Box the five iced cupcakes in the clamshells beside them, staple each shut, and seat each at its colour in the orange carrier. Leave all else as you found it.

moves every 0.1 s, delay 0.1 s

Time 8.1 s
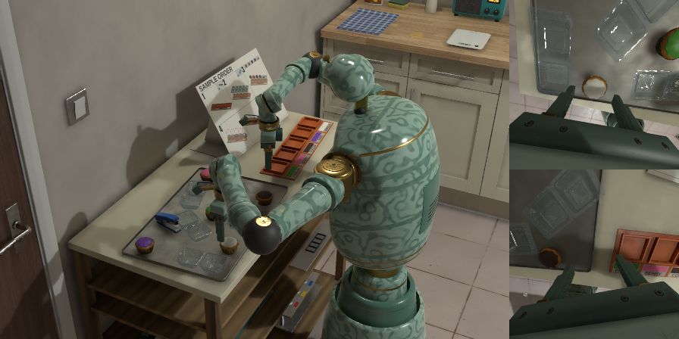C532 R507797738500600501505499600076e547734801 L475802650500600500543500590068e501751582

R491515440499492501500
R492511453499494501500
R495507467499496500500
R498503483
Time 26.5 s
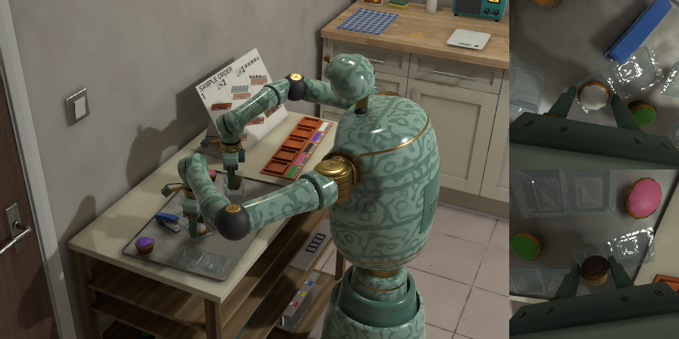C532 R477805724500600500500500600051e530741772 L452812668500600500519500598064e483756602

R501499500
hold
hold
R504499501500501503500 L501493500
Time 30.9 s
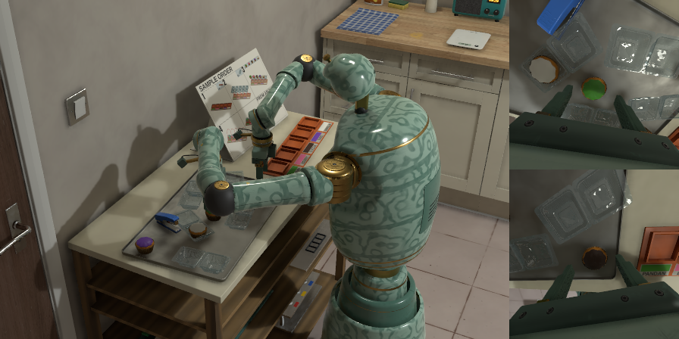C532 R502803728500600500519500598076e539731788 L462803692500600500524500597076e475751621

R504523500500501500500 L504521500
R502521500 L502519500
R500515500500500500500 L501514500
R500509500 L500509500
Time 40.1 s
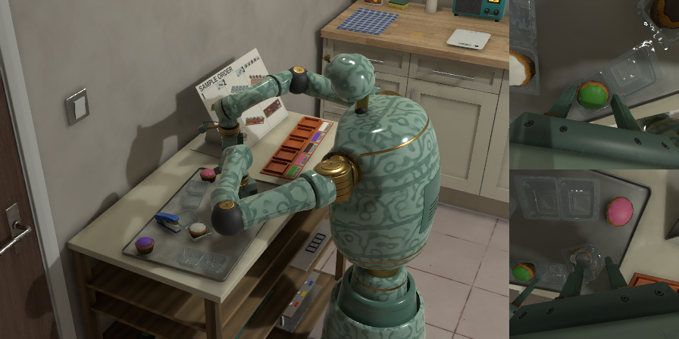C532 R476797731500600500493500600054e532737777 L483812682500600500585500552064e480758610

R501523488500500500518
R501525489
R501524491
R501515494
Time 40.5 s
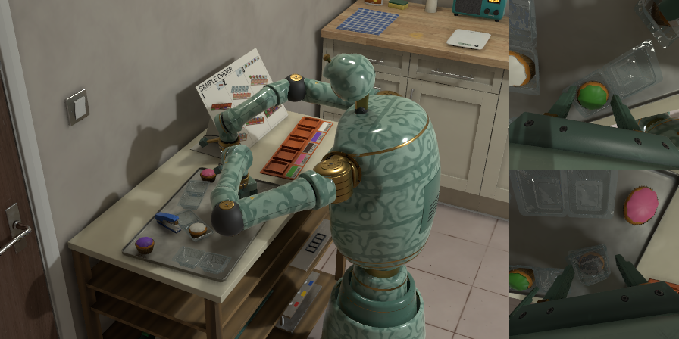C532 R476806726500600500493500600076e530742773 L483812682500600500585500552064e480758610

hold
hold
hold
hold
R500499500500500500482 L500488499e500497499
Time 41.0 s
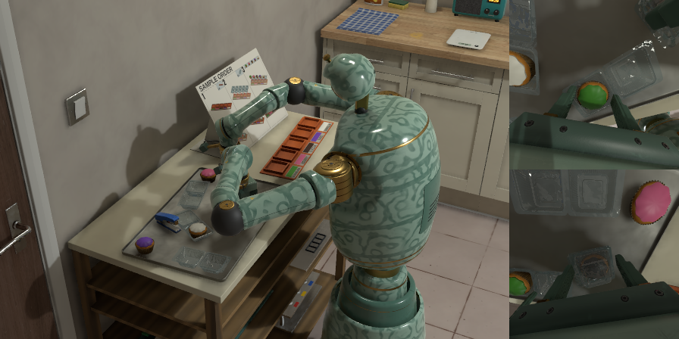C532 R476809725500600500493500600076e530745772 L483812682500600500585500552064e480758610

R500500500 L496477498
R501503500504500501500 L481476492500501500500
R501506501508500501500 L464482484500502500500
R500507500509500501500 L453490478500502500500
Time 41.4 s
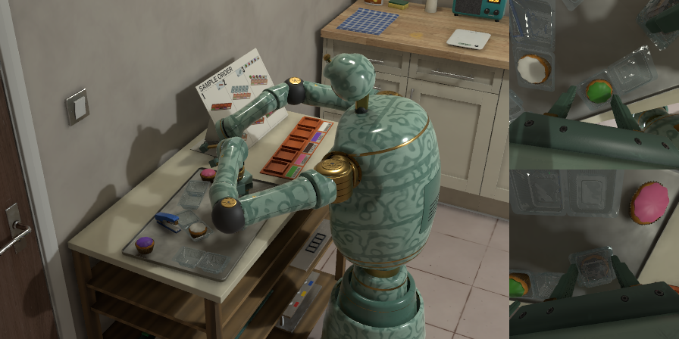C532 R476810725499600503493497600061e529744771 L477804680500600500586500551064e480755608

R500508500507500501500 L448496478501502500512
R500509501504500500500 L445500478500503501500
R501508502501501499500 L445500478500503501500
R501505503496501499500 L446500478500502501500
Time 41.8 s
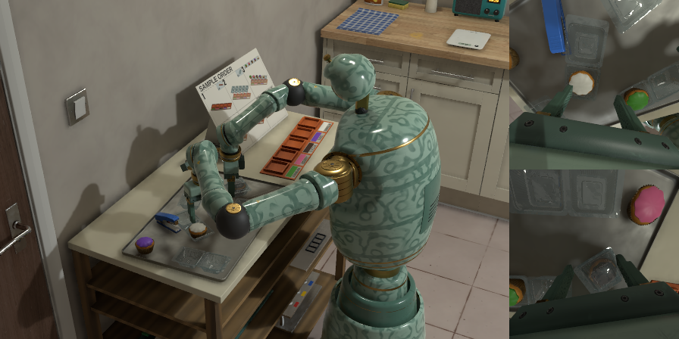C532 R476810724498599513492487599078e528743767 L456803669500600500588500548076e483755603

R501503503492500499500 L446500478500502501500
R501502502490500499500 L446500478500502501500
R501503501492500499526 L446499478500502501500
R501503500495501500500 L447499478500502501500
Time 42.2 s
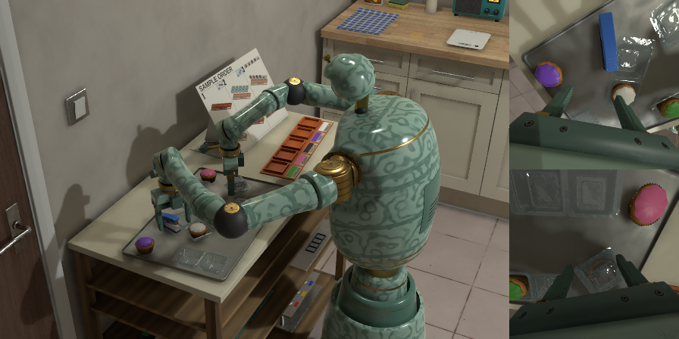C532 R476810725500600503493497600078e529744770 L433803660501600501589499546076e482757605

R501499500 L450499480499502502500
R501485500499500500500 L461499484499502502500
R501474500499501500500 L473500489
R502479500500509500500 L486500494
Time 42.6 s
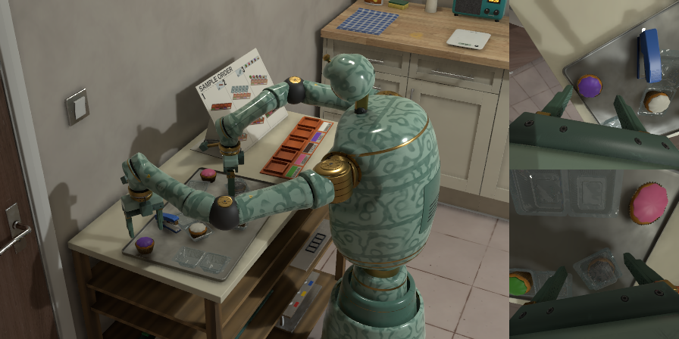C532 R476807725500600500493500600103e530744772 L415803652501600501590499543076e477757615

R502491499500520500500e501485497
R502498499500531500500 L500500500500500501500
R502499499500538500484 L500500500
R503499499500542500500
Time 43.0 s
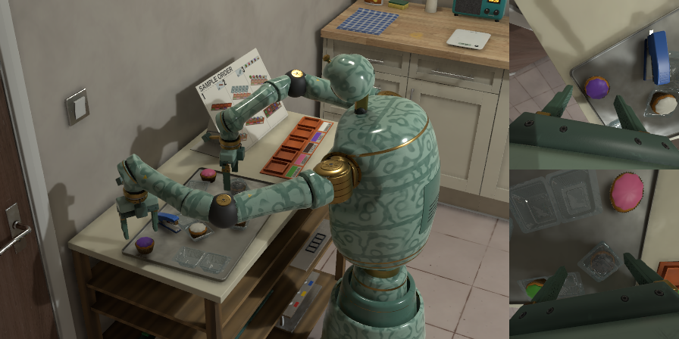C532 R477803724500600500527500596099e530738772 L413803651500600501590499543076e476757617

R503499499500543500500
R503499499500543500500
R503499499499543500500
R503499499499543501500
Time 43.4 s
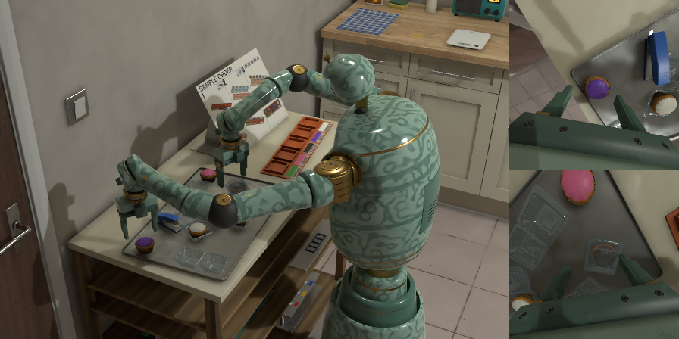C532 R478803724500600500578500562087e531732770 L413803651500600500590500543076e476757617

R502499499500540501500 L501499500
R502498499500533500500
R501498500500524500500
R501499500500512500500
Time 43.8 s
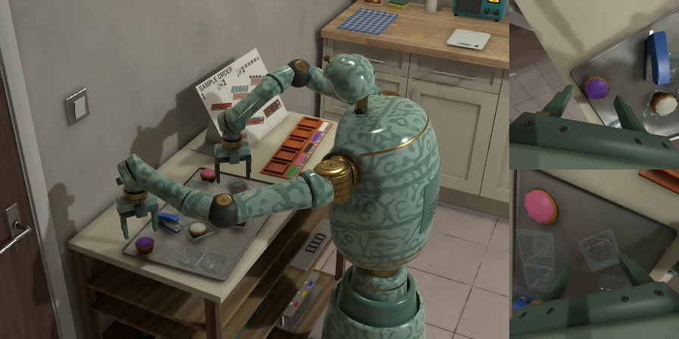C532 R478802724500600500599500514087e532726767 L413803651500600500590500543076e476757617

R501500500500504500500
hold
hold
R506493507 L504509500
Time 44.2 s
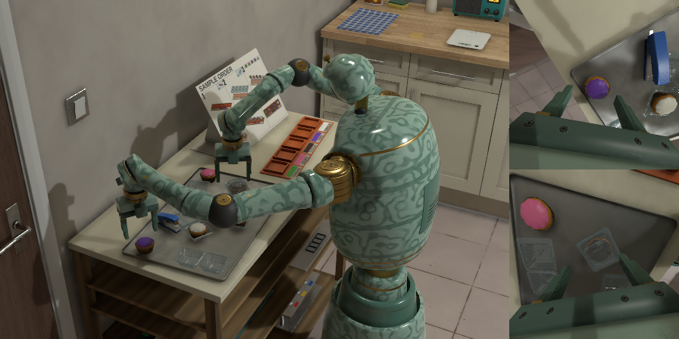C532 R479803724500600500600500506087e533725767 L413803651500600500590500543076e476757617

R512488517 L507519501
R521490532e517482531 L507522501
R529495544e523482540 L503520501
R534498551 L501514500
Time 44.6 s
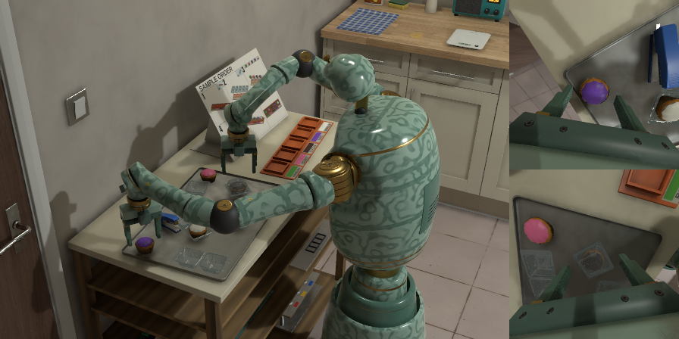C532 R485799733499600500600501507087e537721774 L415810651500600500590500543076e477760615

R535499552 L500509500
R535498552 L501503500
R535498551500499499500 L501501500
R535499552
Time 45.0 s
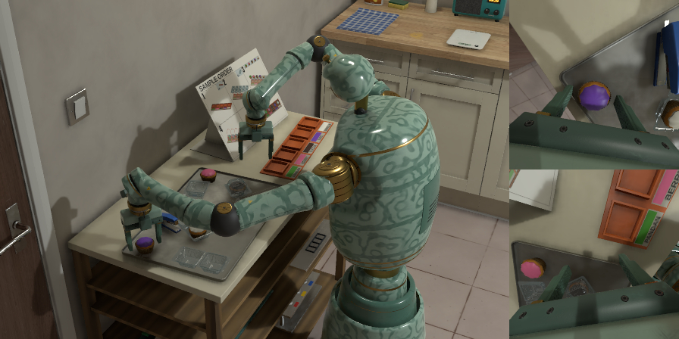C532 R499799755499600500600501507087e550716794 L415814651500600500590500543076e478763615

R534499552 L500500500499500500477
R534499551 L501499500
R532498548 L501499500500500500495
R526499538500500499500
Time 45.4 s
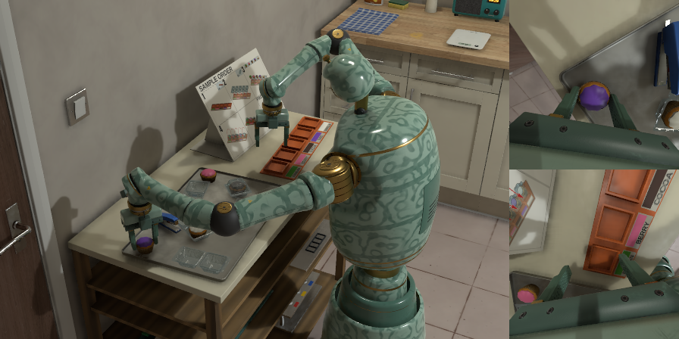C532 R512798776499600500600501508087e568716811 L415814651500600500590500543054e478763615

R519499527
R510500515
hold
hold
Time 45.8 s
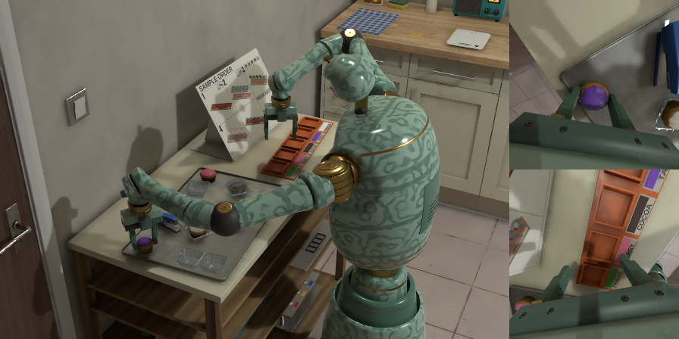C532 R519798786500600499600500508087e580719818 L415814651500600500590500543051e478763615

hold
L501487500
L503477499
L514475493500500501497
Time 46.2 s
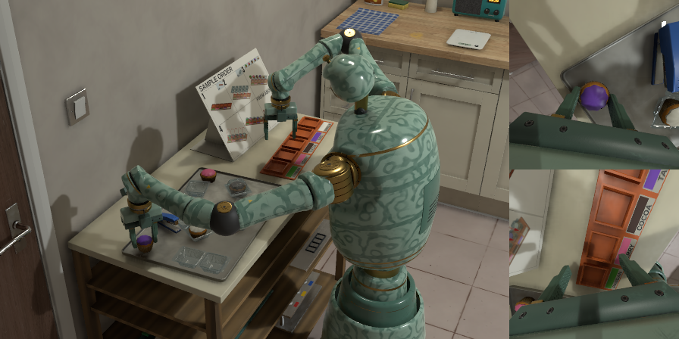C532 R519798786500600500600500508087e580719818 L415811651500600500590500543051e477762615

L528480486500500500496
R501499499 L542488480500500500490
L549496478
L535500484500500499504
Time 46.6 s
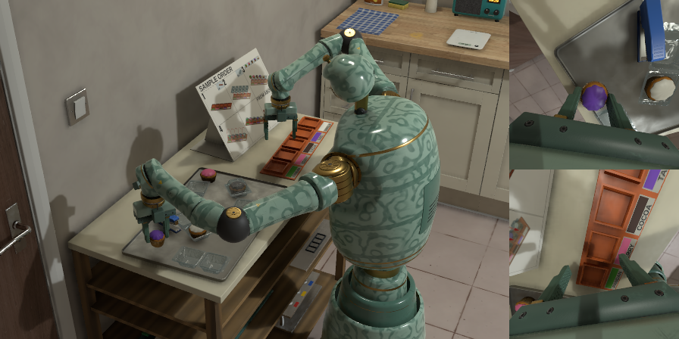C532 R519798786500600500600500508087e580719817 L427804645499600500590501543045e483758603

L515500494
hold
hold
hold
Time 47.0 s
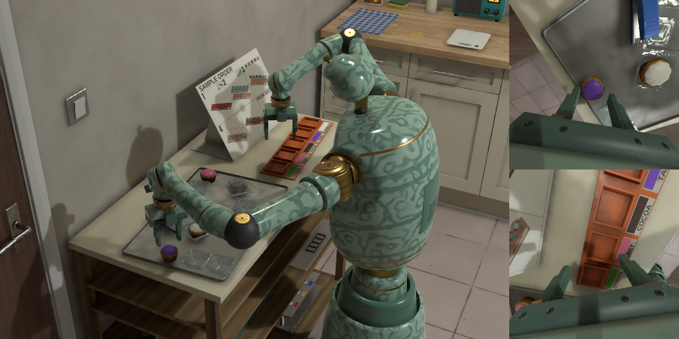C532 R519798786500600500600500508087e580719818 L434804643499600500590501543050e488758595

L501496498500493500500
L501494498500485500526
L500496497500482500500
L500498497500483499500
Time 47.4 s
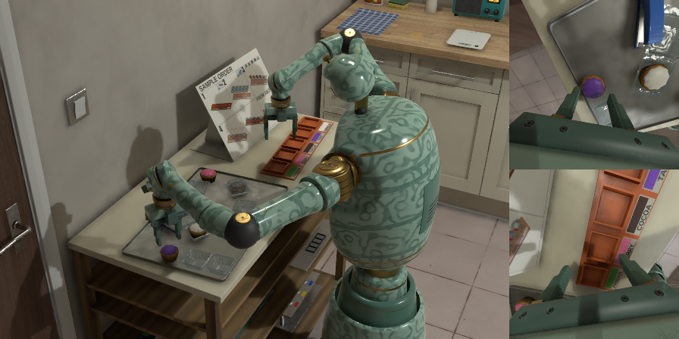C532 R519798786500600500600500508087e580719818 L434803642499600500584501555050e489757595

L500500498500489499500
hold
hold
L501499500
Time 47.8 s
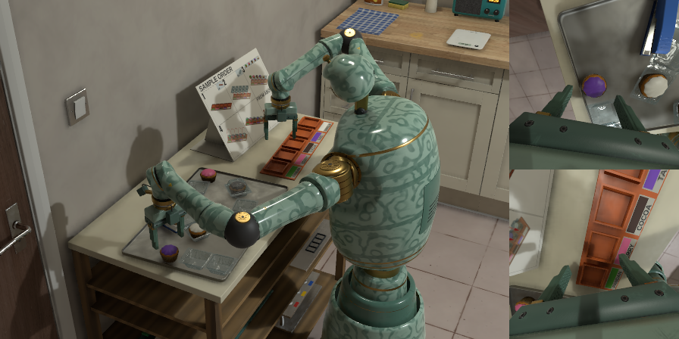C532 R519798786500600500600500508087e580719817 L434803641500600500576500565076e489756595

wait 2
L500509500
L500519501
L500523501
L500520500501500501500
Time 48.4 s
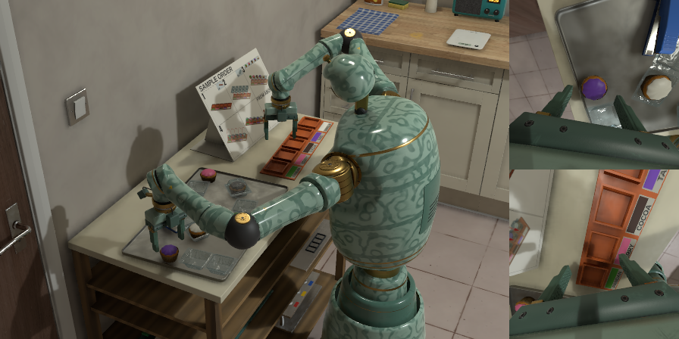C532 R519798786500600500600500508087e580719818 L434807641500600500576500565076e489758595

L500514500
L501509500
hold
hold
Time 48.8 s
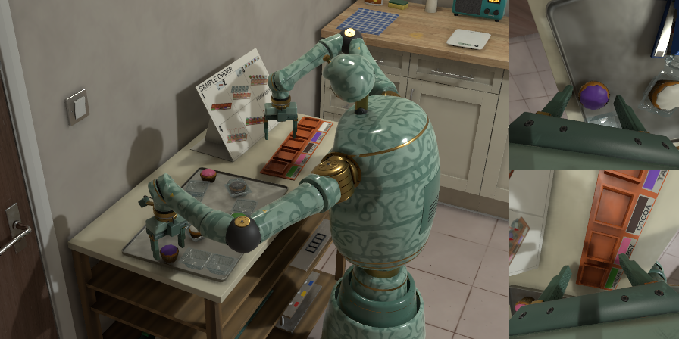C532 R519798786500600500600500508087e580719817 L433814642499600500576500565076e489760595

hold
L500499499500500500477
hold
L500500500
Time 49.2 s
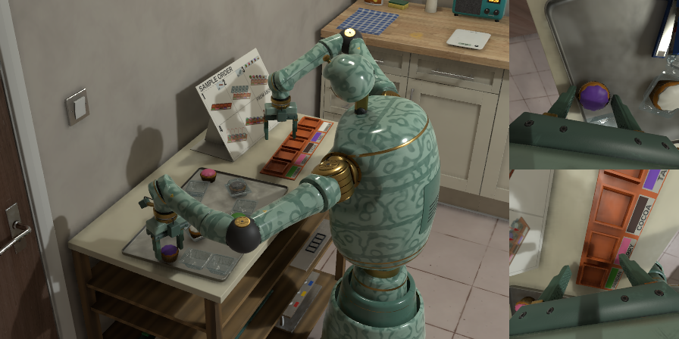C532 R519798786500600500600500508087e580719818 L433814641499600500576500565054e489760594

hold
L501500500500500500496
hold
hold
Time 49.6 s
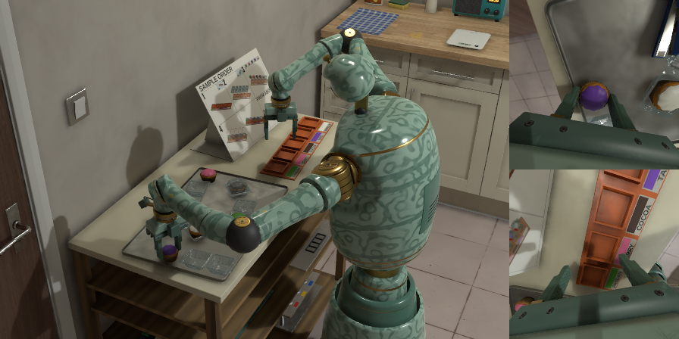C532 R519798786500600500600500508087e580719818 L433814641500600501576500565052e489760595

hold
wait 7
L500489500
L502479499500501500500
L513476495500504500500
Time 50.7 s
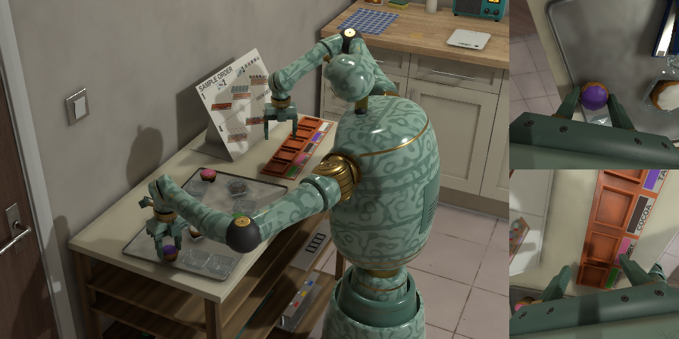C532 R519798786500600500600500508087e580719818 L433813642500600501576500565051e489760595

L526480491499509500500
L536488487499513500500
L541496486500515499500
L536500487500513499500
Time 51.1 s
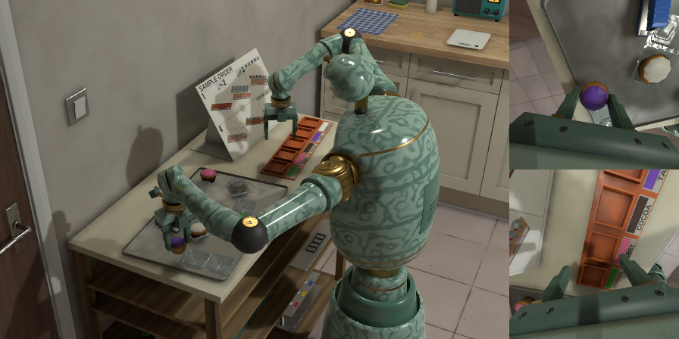C532 R519798786500600500600500508087e580719817 L442804639499600500583501556051e495756588

L526500491500509499500
L514500496500505499500
hold
hold
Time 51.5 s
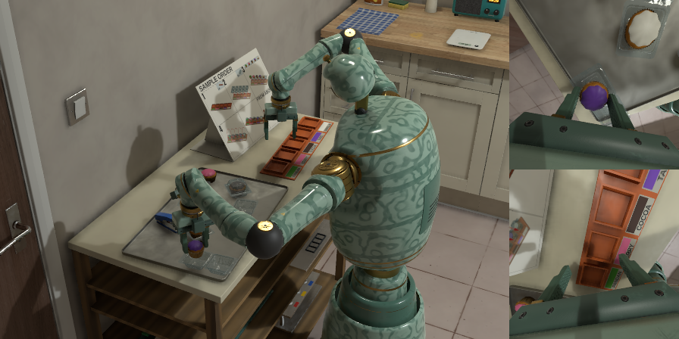C532 R519798786500600500600500508087e580719818 L454804635500600500590500544051e502754581

hold
hold
R495500490500499500500 L500507499
R487501478500497500500 L500515499
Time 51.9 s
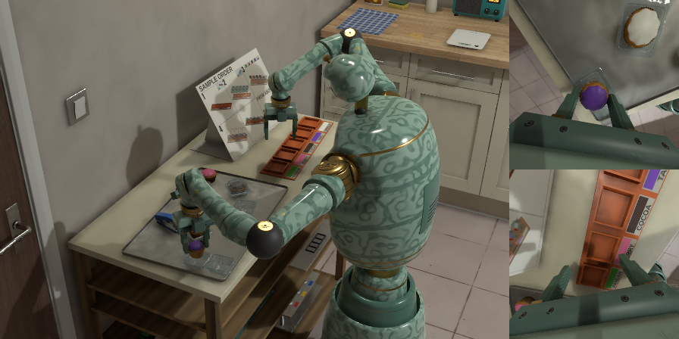C532 R519798786500600500600500508087e580719818 L454805635500600500590499543051e502754581

R479502465500496500500 L500516498500500501500
R474503457500495500500 L500512499
R472503452500494500500 L501509499
R471503450500493500500 L501507499500500500514
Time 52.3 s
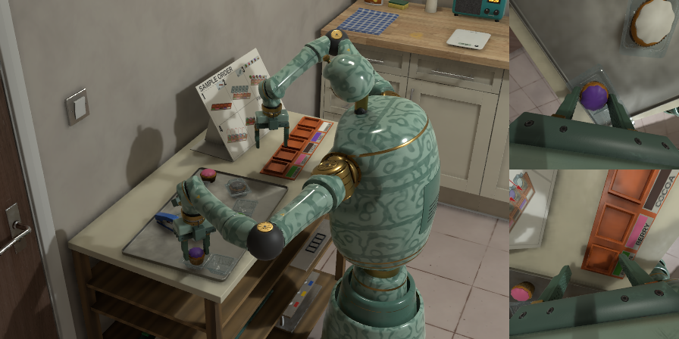C532 R510799770500600500599500514087e567717810 L454811634500600500590500543051e503755581

R471503450500493501500
R470503450500494501500 L500500500
R470503450500494501500
R470503450500494501500 L500498500
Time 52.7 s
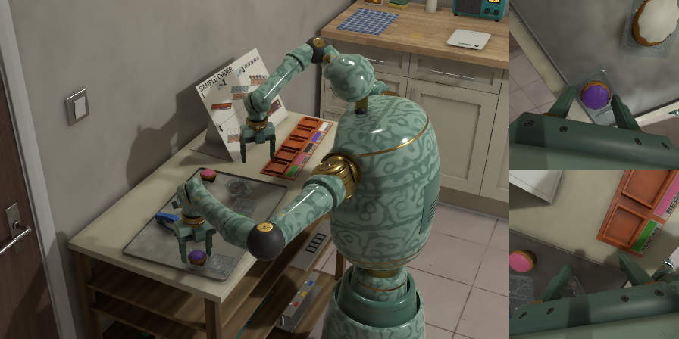C532 R497801749501600501597499524087e550718795 L454812634500600500590500543065e503755581

R471503451499494501500 L501488500
R473503454499494501500 L499478503
R479502464500495501500 L492475516500496500500
R485501475500497501500 L483478531500492500500
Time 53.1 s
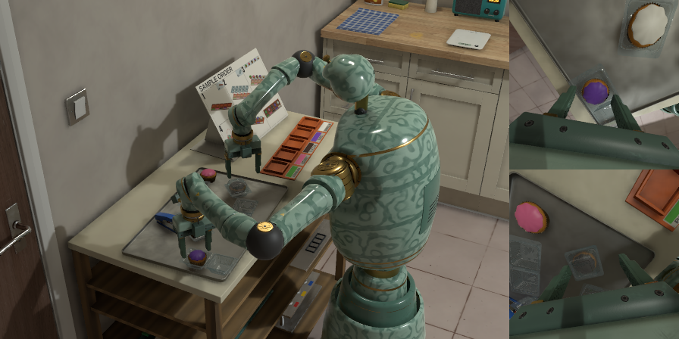C532 R486802729500600500595500532087e537723778 L453806635500600500590500544065e503754581

R491500487 L477487543500488500500
R497500496 L474494549500487500473
R500499500500499500500 L473498550500486500500e464502547
L473500550500486500500e468499549
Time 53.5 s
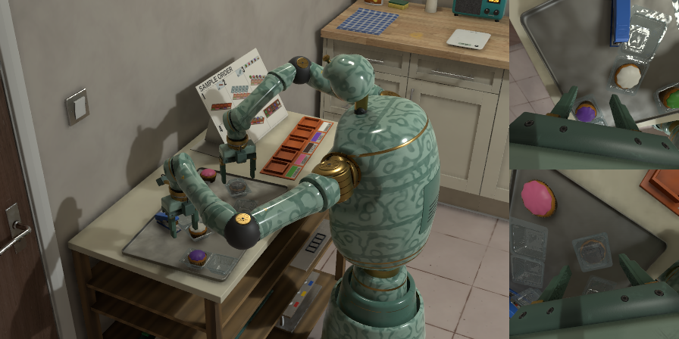C532 R483802724500600500594500533087e534725771 L443802654500600500581500558044e489757595

L473500549500486501500
L475500546500487501500
L480500536500490501500
L486500526501493501500
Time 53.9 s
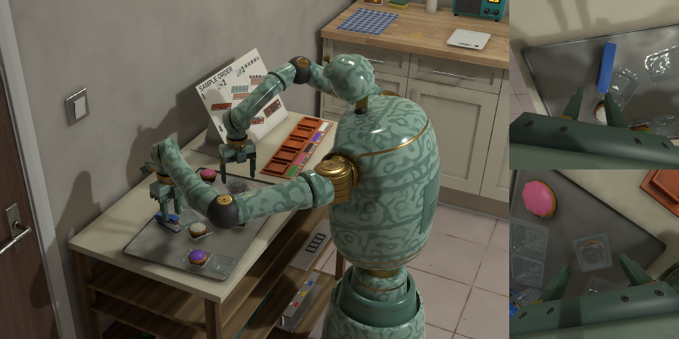C532 R482802725500600500594500534087e534725771 L432802673501600499568500573038e477757615

L493500513
hold
hold
R501500500 L501499499500500500500
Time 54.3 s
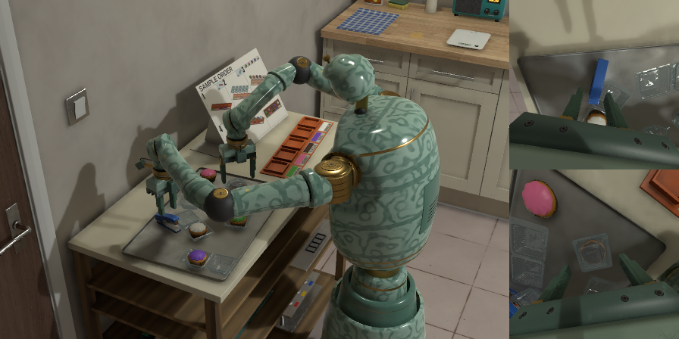C532 R483802725500600500594500534087e534725771 L429802678500600500565500576038e475757623

hold
hold
R500510500 L503508501
R500521500 L505517502501501500500
R500525500 L504520501
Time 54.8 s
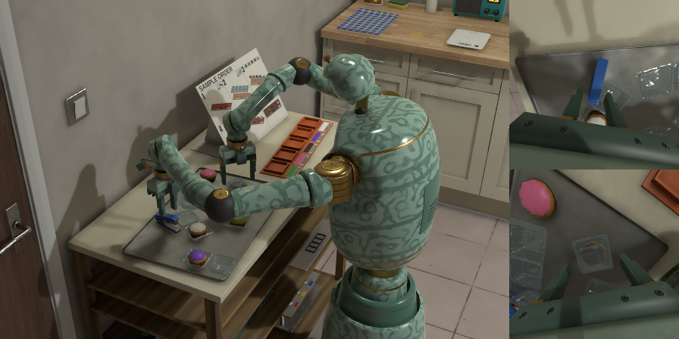C532 R483805725500600500594500534087e533726771 L430804678500600500565500576038e475757622

R500522500 L502516500
R500515500 L501511500
R500509500500501501500 L501507500
R501505500 L500504500
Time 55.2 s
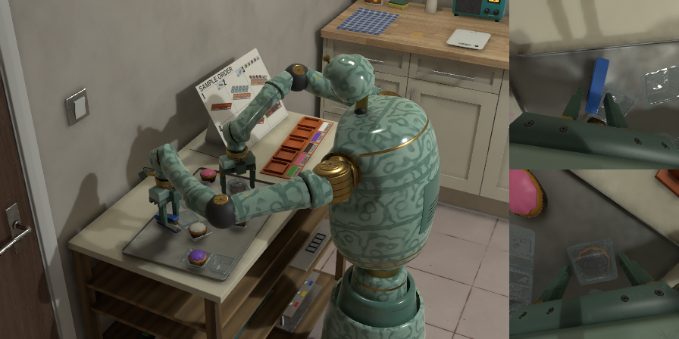C532 R482813725500600500594500534087e532731771 L430811678500600500566500575038e475761621

hold
R501499500 L501499500
R500499500499500500484 L501499500500500500477
hold
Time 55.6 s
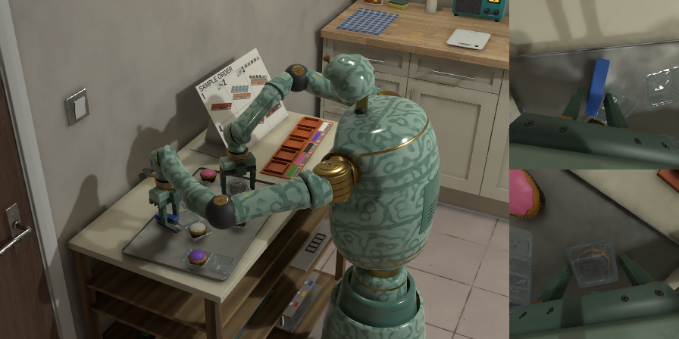C532 R482814725500600500594500533087e531732771 L430811678500600500566500575038e475761621

R501499500500500500500
hold
hold
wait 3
R500497500 L501498500
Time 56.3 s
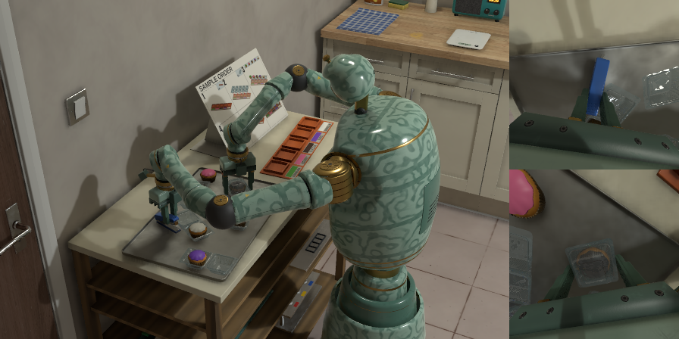C532 R482814725500600500594500533074e532732771 L430811678500600500566500575021e475761621

R500486500 L501492500
R501474500 L501485500
R501469500 L501482500
R501472499 L501484499
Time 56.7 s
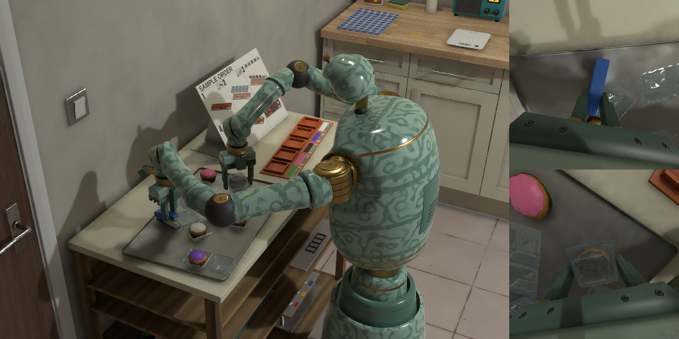C532 R482807725500600500594500533074e533729771 L430808679500600500566500575021e475760621

R501483499 L500490499
R501494500
hold
hold
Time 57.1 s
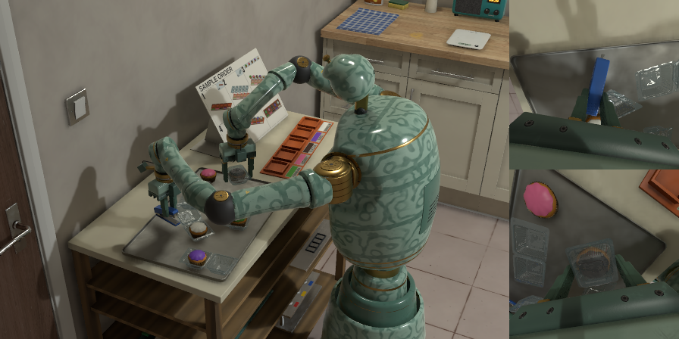C532 R482801725500600500594500533074e534725771 L430805678500600500566500575021e475758621

R504489504 L504487505499502500500
R508481512 L509476511499505500500
R518484528 L521479527498513500500
R527493543 L532491542497520500500
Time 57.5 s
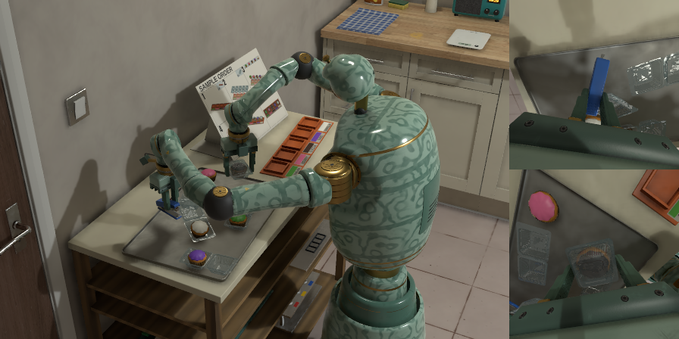C532 R484797728499600500594501533074e536722774 L433798682500600500570500572021e474755623

R531499551500500499500 L537498551497523500500
R532499553 L538499552497524499500
R533499551 L538499551497524499500
R534500552 L538499552497524499500e499501547
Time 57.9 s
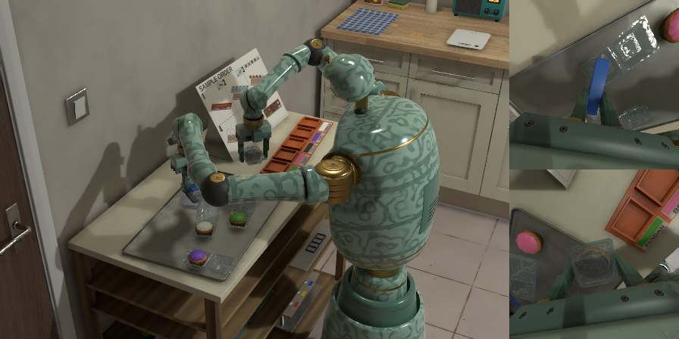C532 R497796749499600500594501533074e547718792 L447798703500600495590502544021e472753636

R533500552e541499538 L539500552497524499500e502502550
R533500553500500499500e543501535 L538500552497524499500e506501552
R532499551 L537499552497525500500e511500553
R530500547 L538499552498524500500e515501554
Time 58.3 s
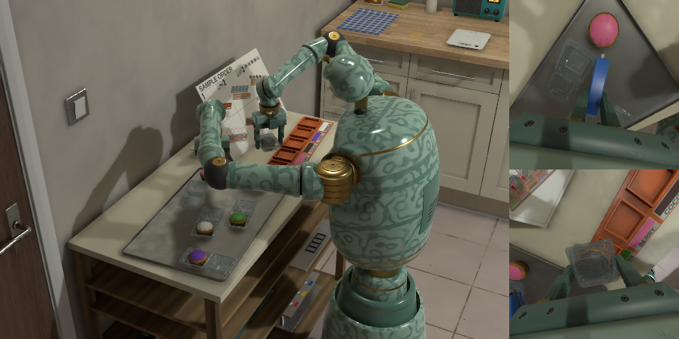C532 R510796771500600500594501534074e564718809 L463798725499599490599502510021e473753657

R523504536 L538500552498524500500e520501556
R515507523 L537501551497524499500e525503555
R507506511 L534506548498522499500
L530513543498520500500
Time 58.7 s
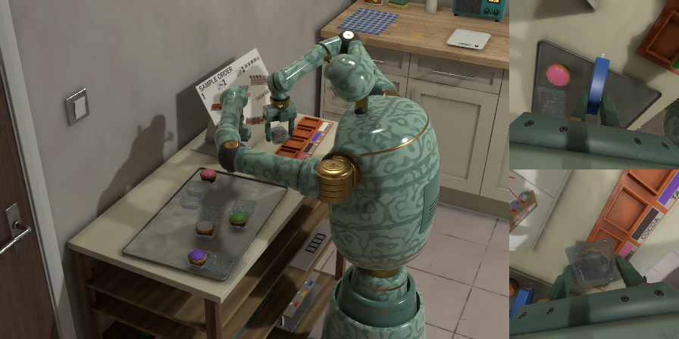C532 R518798785500600500594500534074e578721818 L479798748496599486597500475021e481754681

R501499500 L518521526500512501500
L506527509
L499523500501500500500
L499515498500500499517
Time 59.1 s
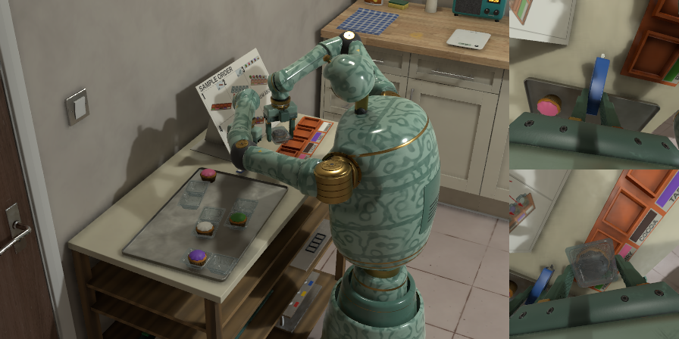C532 R519798785500600500594500534074e579722819 L485808757493599486592500461021e489760693

hold
hold
hold
L500500500
L500500500
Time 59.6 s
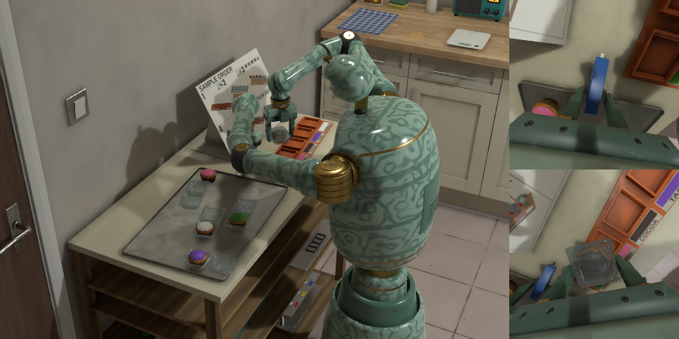C532 R519798785500600500594500534074e579722819 L485810757494599486592500461038e489763693

L501498500
L501488501
L500477502
L493470500501500500500
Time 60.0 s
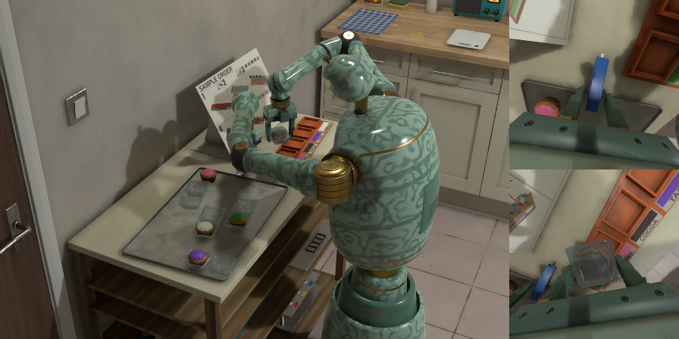C532 R518798785500600500594500534074e579722819 L485807757494599486592500461038e490761693

L482471497503501499500
L465485491505502498500
L453501485506502497538
L449510483507502497500
